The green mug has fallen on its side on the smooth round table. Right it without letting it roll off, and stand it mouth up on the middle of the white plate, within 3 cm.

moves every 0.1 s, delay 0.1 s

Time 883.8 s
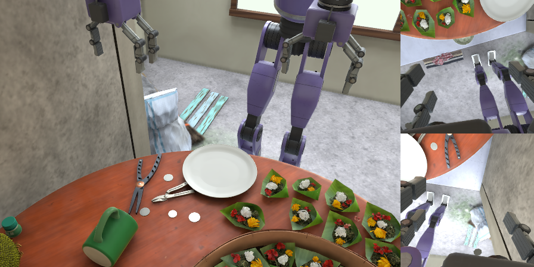C540 R455596425500600500410500543128e453539510 L567599411500600500410500543128e652534412

hold
R501503491497500501500
R502507476493500502500
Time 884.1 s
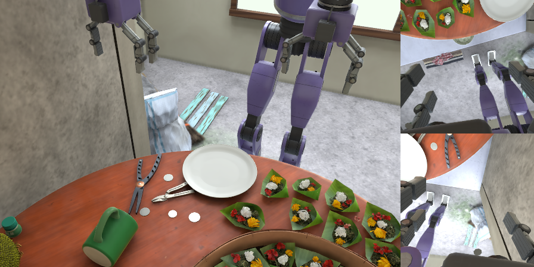C540 R455597424499600498410500543128e453539509 L567599411500600500410500543128e652534412

R502512462490500503500
R503514452487499504500
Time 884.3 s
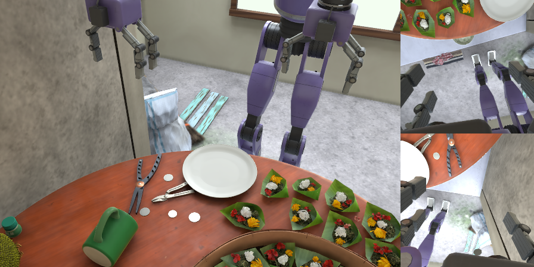C540 R455599416497600491410502543128e455542506 L568599411500600500410500543128e652534412

R504515448485499505500
R504515447484499505500
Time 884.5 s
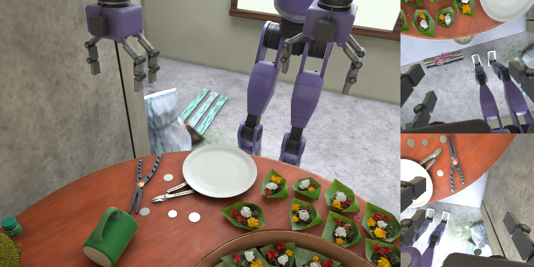C540 R456603405494598481410503543128e458545501 L567600410500600500410500543128e652534412

R503515447483499505500
R503515447483500506500
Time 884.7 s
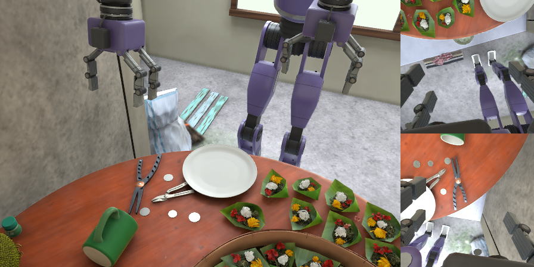C540 R457606393491595469409505541128e462548496 L567599411500600500410500543128e652534412

R503515447484500506500e518513479
R504514446484499505500e521512477
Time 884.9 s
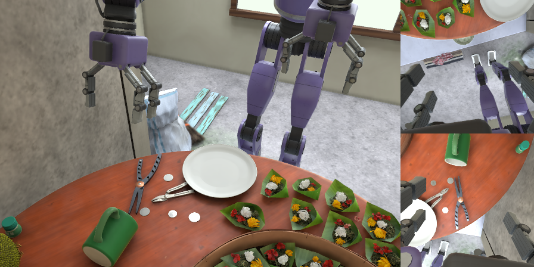C540 R457610381487590459409506541128e466551491 L567599411500600500410500543128e652534412

R504513447483499505500e524513477
R504514450484499505500e527513476
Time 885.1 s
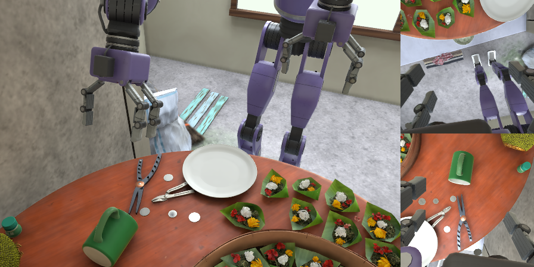C540 R458613370485584448409508540128e471554486 L567599410500600500410500543128e652534412

R503512457486499505500
R502509467489500504500
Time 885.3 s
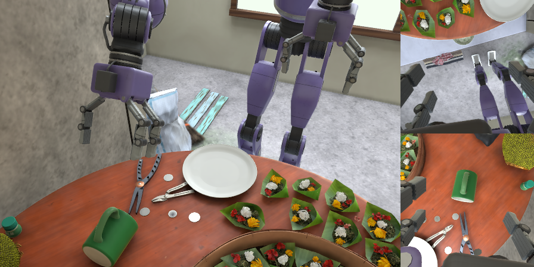C540 R459616360483578440408509538128e478556480 L568600411500600500410500543128e652534412

R501504480493500503500
hold
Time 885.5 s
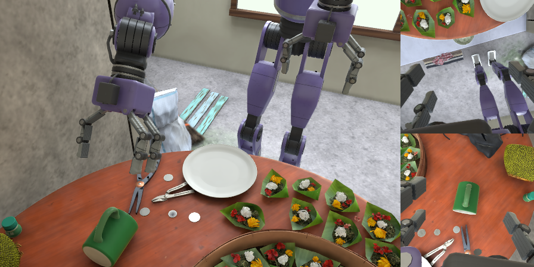C540 R459617355481575436408509538128e481557477 L567599410500600500410500543128e652534412

R499500499
hold
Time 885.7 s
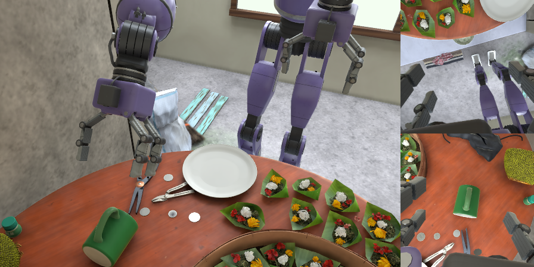C540 R459617355481574436408508538128e482557477 L568599411500600500410500543128e652534412

hold
R501508500e500509501 L500505500e500507499
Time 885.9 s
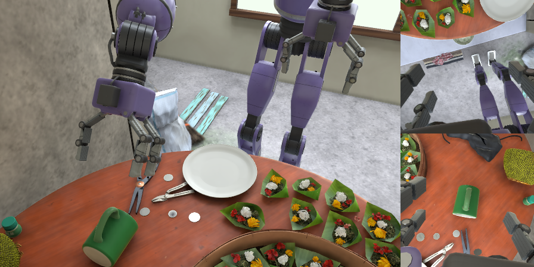C540 R459617355481574436408508538128e482557477 L568599411500600500410500543128e652534412

R501520502501500499500e498526501 L500515501501500499500e499519496
R502531503502500499500e494542503 L501524502502500499500e499531492
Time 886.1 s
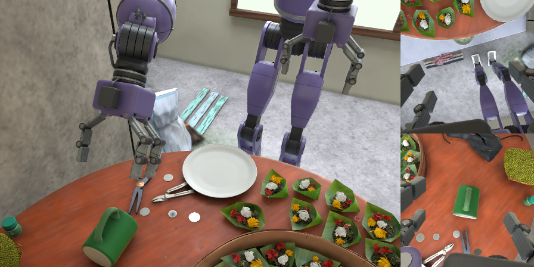C540 R459621356481575437408509538128e482562477 L568603411501600501410500543128e651538412

R500530500e492547503 L500526501e500536491
R498525499e494545503 L500525499e501535492
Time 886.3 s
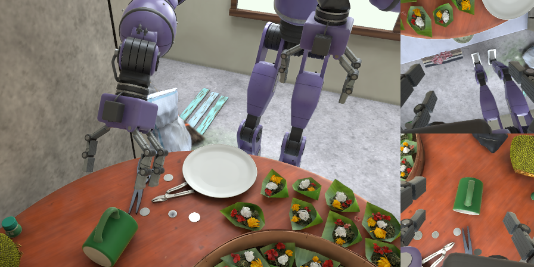C540 R460630356482576438408509538128e480573478 L568609411501600502410500543128e652546410

R499517499e494539502 L500520499e500529493
R500513499e495536502 L500517500e500527493
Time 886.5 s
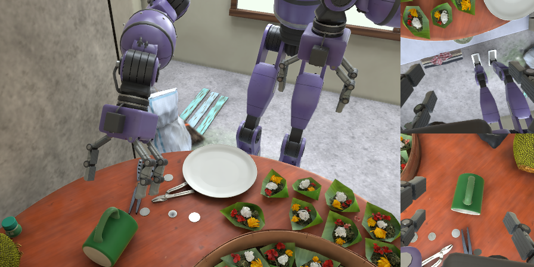C540 R459634356481576437408509538128e479582478 L568614411501600502410500543128e652553408

R499511497e497535501 L499516499499500500500e500528494
R499510498499500500500e498535500 L499514499e499527495
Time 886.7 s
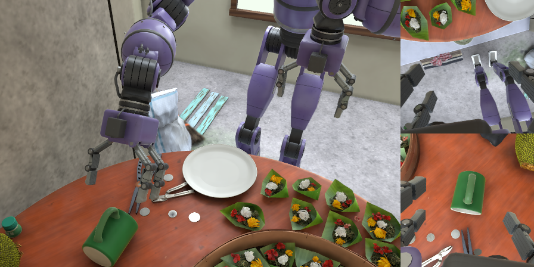C540 R459637356481575437408509538128e478590478 L568618411501600501410500543128e652559407

R499503497498500501500e500530500 L499506498499500501500e500521495
R499496498e502516499 L499499499e500510498
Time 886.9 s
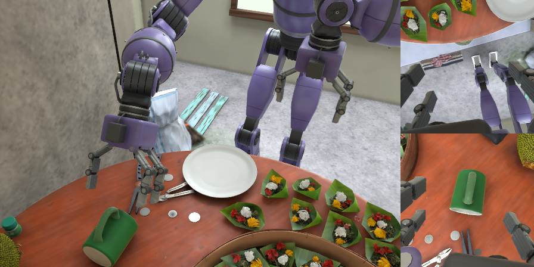C540 R459638355481575436408509537128e478597478 L567620411500600501410500543128e652564406

hold
hold
